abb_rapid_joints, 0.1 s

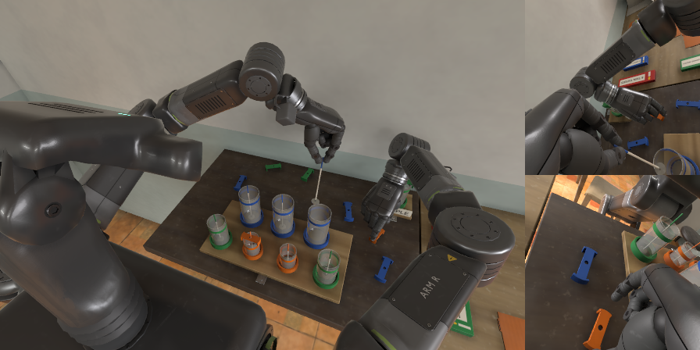R joints 95 33 -100 51 118 -113 -134, 502 -298 44, -4 -7 -100, -92 38 1, 42, tips 15 8 125, 15 86 126, 7 44 74, -10 40 66, -22 39 59. L joints 105 8 -65 89 84 -79 24, 435 -129 297, 3 -5 -100, -50 86 -6, 0, tips 15 -39 124, 16 -55 126, 7 -44 72, -10 -40 65, -21 -39 59. Torso joints 252. Base. Camera -5 -198 652, 66 32 -68, 39 -92 -6
T_ROB_R: MoveAbsJ [94.5,32.6,-99.8,51.4,118.2,-113.2,-134.5], vmax, fine, tool0;
T_ROB_R: g_MoveTo 42.0;
T_ROB_R: Set_thumb [14.7,8.0,124.8];
T_ROB_R: Set_index [14.9,85.8,125.7];
T_ROB_R: Set_middle [6.7,44.0,74.3];
T_ROB_R: Set_ring [-9.5,40.0,65.5];
T_ROB_R: Set_little [-21.7,39.4,59.2];
T_ROB_L: MoveAbsJ [105.4,7.9,-65.1,89.3,84.4,-79.0,24.1], vmax, fine, tool0;
T_ROB_L: g_MoveTo 0.0;
T_ROB_L: Set_thumb [14.7,-39.2,124.1];
T_ROB_L: Set_index [16.2,-54.6,126.0];
T_ROB_L: Set_middle [6.6,-43.8,72.4];
T_ROB_L: Set_ring [-9.9,-39.9,64.9];
T_ROB_L: Set_little [-21.5,-39.5,58.6];
Set_torso [251.6];
Set_base [0.0,0.0,0.0];

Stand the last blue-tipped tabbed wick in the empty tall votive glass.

T_ROB_R: MoveAbsJ [94.6,32.5,-99.7,51.4,118.2,-113.2,-134.4], vmax, fine, tool0;
T_ROB_R: g_MoveTo 41.7;
T_ROB_R: Set_thumb [14.7,8.1,124.8];
T_ROB_R: Set_index [14.9,86.0,125.8];
T_ROB_R: Set_middle [6.7,44.0,74.4];
T_ROB_R: Set_ring [-9.5,40.1,65.1];
T_ROB_R: Set_little [-21.1,39.4,58.7];
T_ROB_L: MoveAbsJ [104.1,7.0,-66.2,90.7,82.4,-77.6,26.1], vmax, fine, tool0;
T_ROB_L: Set_thumb [15.1,-41.1,123.6];
T_ROB_L: Set_index [16.8,-52.5,126.0];
T_ROB_L: Set_middle [6.6,-43.8,72.2];
T_ROB_L: Set_ring [-10.1,-40.1,65.1];
T_ROB_L: Set_little [-21.2,-39.5,58.5];
Set_base [-0.1,0.1,0.0];
